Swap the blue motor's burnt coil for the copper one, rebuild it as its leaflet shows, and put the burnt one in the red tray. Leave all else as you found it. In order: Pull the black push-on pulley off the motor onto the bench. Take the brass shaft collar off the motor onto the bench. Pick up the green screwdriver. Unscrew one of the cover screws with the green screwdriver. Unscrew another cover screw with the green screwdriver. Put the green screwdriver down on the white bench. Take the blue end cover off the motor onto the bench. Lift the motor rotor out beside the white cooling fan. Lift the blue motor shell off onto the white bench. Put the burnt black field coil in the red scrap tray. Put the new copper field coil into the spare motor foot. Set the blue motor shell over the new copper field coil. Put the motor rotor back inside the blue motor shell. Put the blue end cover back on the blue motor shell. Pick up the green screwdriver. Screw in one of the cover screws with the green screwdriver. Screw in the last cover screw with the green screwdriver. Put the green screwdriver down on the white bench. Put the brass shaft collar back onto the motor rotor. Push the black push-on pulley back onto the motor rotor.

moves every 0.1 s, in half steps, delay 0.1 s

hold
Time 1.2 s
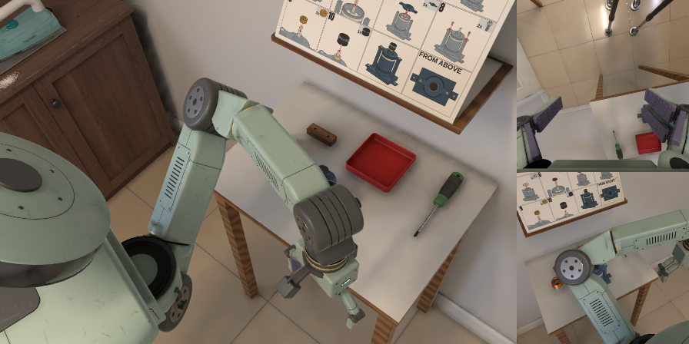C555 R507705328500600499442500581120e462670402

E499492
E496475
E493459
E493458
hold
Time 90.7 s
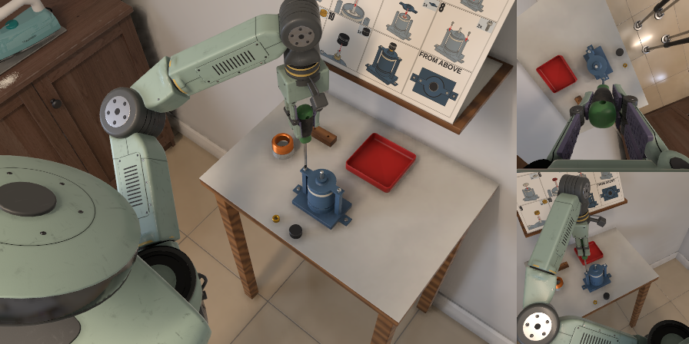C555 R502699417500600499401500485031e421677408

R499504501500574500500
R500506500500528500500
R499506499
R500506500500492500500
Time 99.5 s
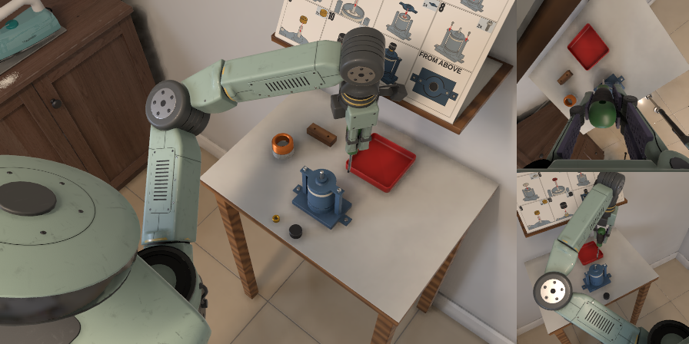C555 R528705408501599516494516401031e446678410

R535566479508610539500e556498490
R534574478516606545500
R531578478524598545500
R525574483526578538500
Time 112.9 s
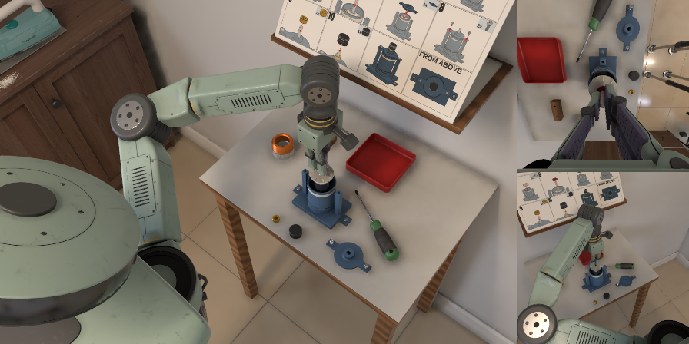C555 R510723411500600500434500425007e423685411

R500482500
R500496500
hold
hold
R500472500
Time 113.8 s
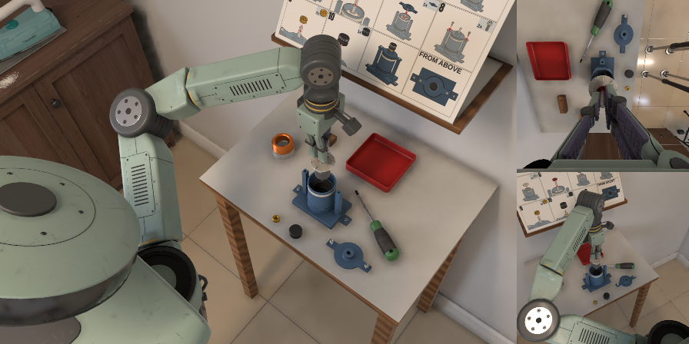C555 R511713408500600500434500425007e426679410

R531534418
R532556415
R530566417
R529570418
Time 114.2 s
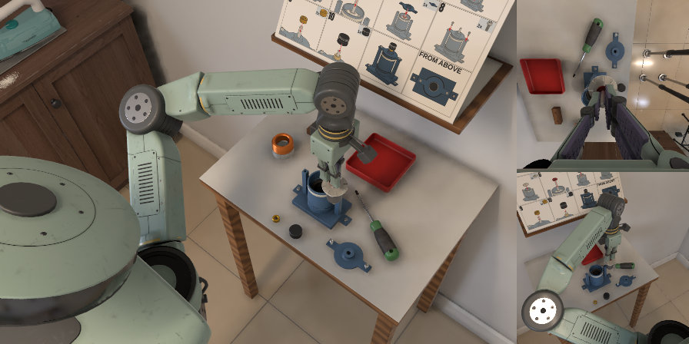C555 R517721391500600500434500425007e432680411

R527568425
R522558440
R515546460
R507526481
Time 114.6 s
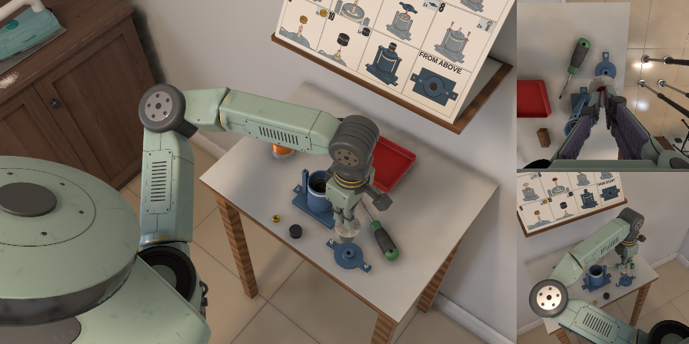C555 R522733378499600500434500425007e439681411

hold
hold
hold
R500506500
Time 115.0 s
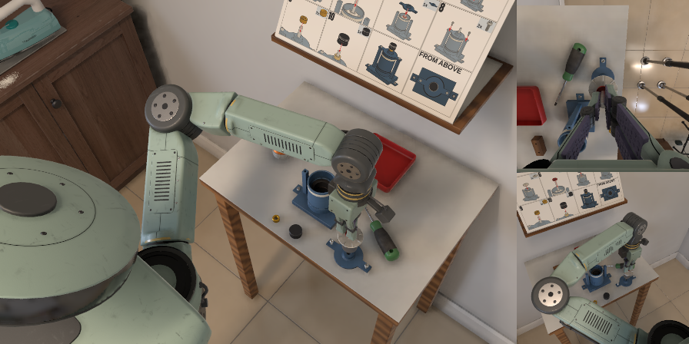C555 R523737376500600500434500425007e440682412

R500514500
R499518499
R499518499
R500518500
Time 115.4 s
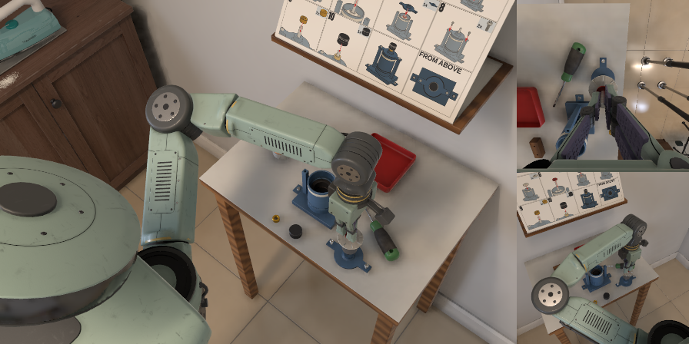C555 R523740376500600500434500425007e440684412

R500516500
R500508500
hold
hold
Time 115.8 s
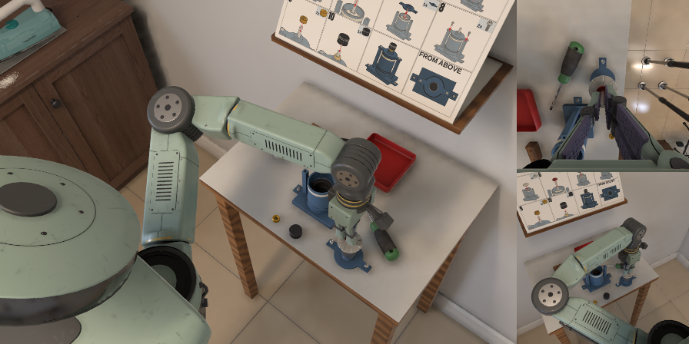C555 R523742376500600500434500425007e440685413

R500500500500500500515
R500500500500500500513
hold
hold
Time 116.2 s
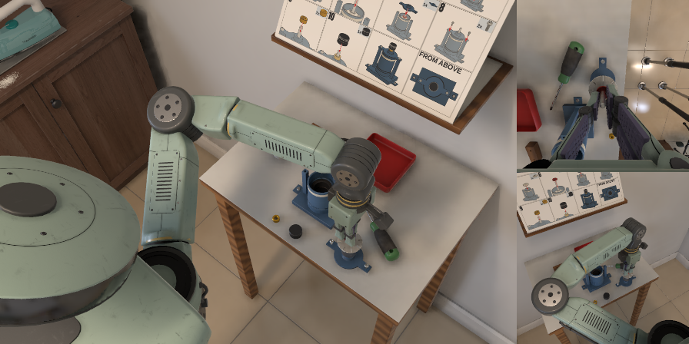C555 R523742376500600500434500425018e440685413

hold
hold
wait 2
R500472500500500500540
R499444501500500500540
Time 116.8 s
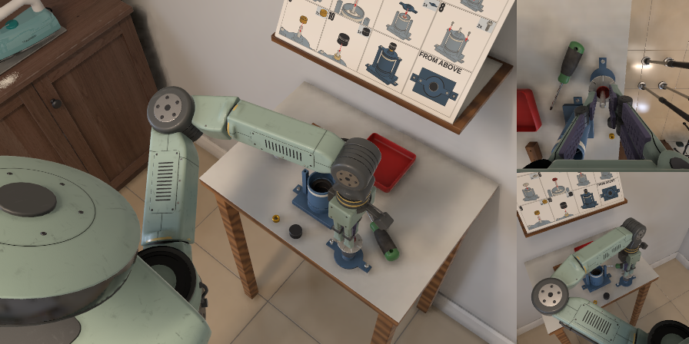C555 R523741376500600500434500425021e440684413

R497426508500500500540
R492430521500500500540
R484456552500500500540
R474490579500500500540
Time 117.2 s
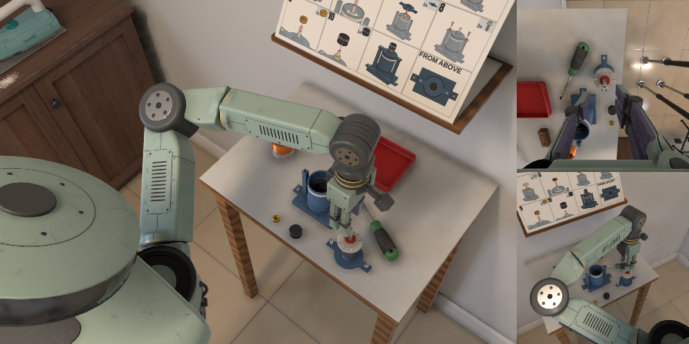C555 R521727381500600500434500425050e437680411

R466514600
R464520604
R466526600
R470532586
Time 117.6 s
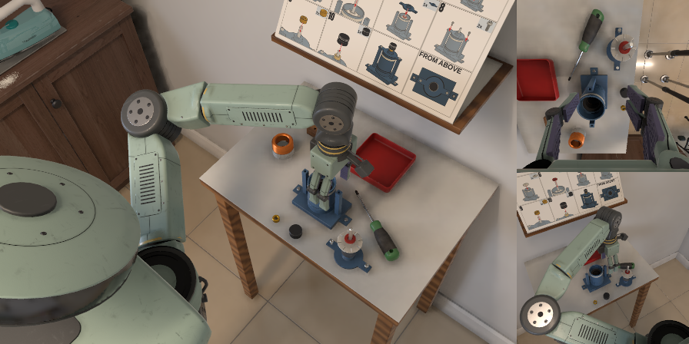C555 R515730399500600499434500425081e428685412

R480548561
R491558529
R500560508
R500554500
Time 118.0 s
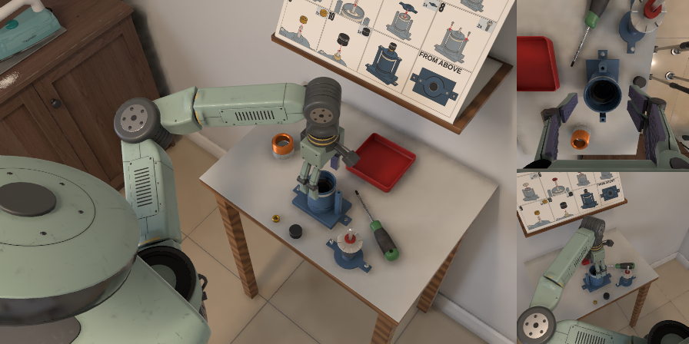C555 R511742410500600499434500425082e421693414

R499534499
hold
hold
hold
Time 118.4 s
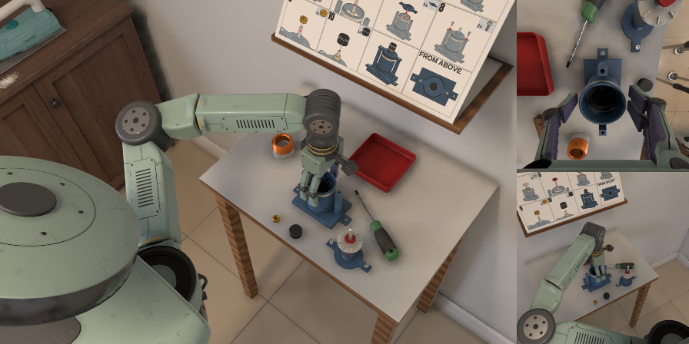C555 R511746410500600500434500425082e421695414

R500500500500500500460
R500500500500500500460
R500500500500500500460
R500500500500500500460
